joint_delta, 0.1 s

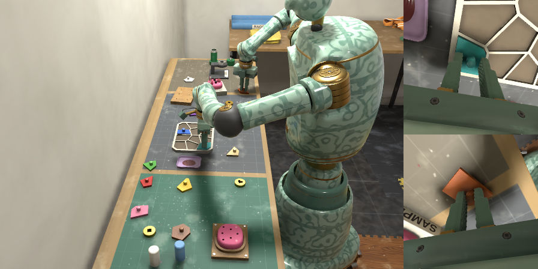R joints 58 99 -81 124 93 -68 -19, 308 -462 24, 1 -1 -100, -92 39 -1, 13. L joints 88 19 -96 95 105 -97 107, 478 46 32, 0 0 -100, 0 -100 0, 25. Torso joints 246. Camera 401 1235 847, 6 -84 -55, -100 -7 -1

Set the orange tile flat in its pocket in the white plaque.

R501501502501503498500487 L502502500503502499501500
